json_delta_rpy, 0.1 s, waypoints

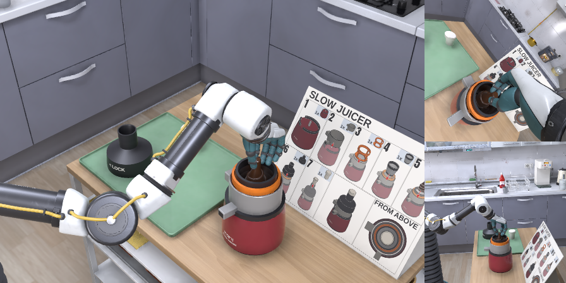R 473 -649 237, 0 0 -100, 100 1 0, 9, tips 15 35 125, 21 59 125, 4 59 126, -12 54 122, -27 56 109. Base. Camera -437 -956 1049, 71 32 -62, 41 -91 0

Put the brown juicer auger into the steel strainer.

{"arm": {"position": {"x": 0.0, "y": 0.2, "z": -12.1}, "grip": 0.00, "thumb": {"thumb_x": -0.6, "thumb_y": 15.2, "thumb_z": -5.0}, "index": {"index_x": -0.6, "index_y": -8.1, "index_z": -2.9}, "middle": {"middle_x": 0.8, "middle_y": -9.0, "middle_z": -4.0}, "ring": {"ring_x": 0.0, "ring_y": -0.1, "ring_z": 0.0}, "little": {"little_x": 0.1, "little_y": 0.1, "little_z": 0.0}}, "base": {"forward": -0.1, "left": 0.0, "turn_left": 0.0}}
